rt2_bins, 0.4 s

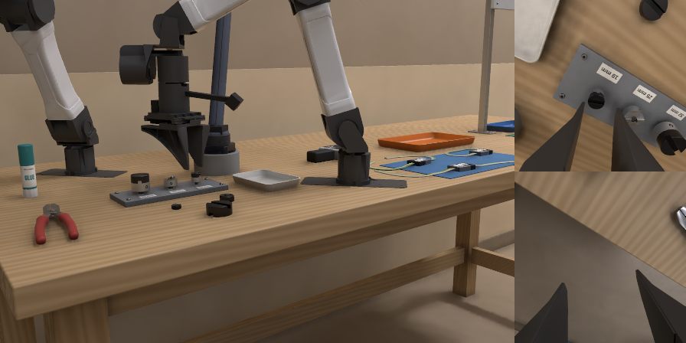R 400 -296 127, -1 1 -100, -6 100 1, 75. L 170 14 53, 1 -2 -100, 93 -36 1, 34. Camera 1044 369 221, -95 -25 -20, -25 97 -2

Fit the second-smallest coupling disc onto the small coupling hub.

0 128 128 128 128 128 128 0 155 156 174 123 125 135 140
